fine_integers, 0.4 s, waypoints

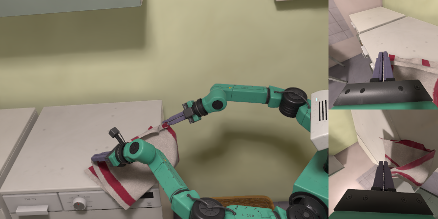R 688 24 948, 73 50 -46, -64 26 -72, 2. L 748 340 966, 88 17 -44, 19 -98 0, 2. Camera -108 875 1799, 57 -60 -56, -76 -64 -8
68843,2420,94801,-14439,14682,-2151,187,74830,33999,96649,-25727,-2439,-15956,177

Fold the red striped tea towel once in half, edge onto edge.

70474,2281,92550,-12127,16325,37,304,76890,33768,94076,-25491,-2428,-16283,0
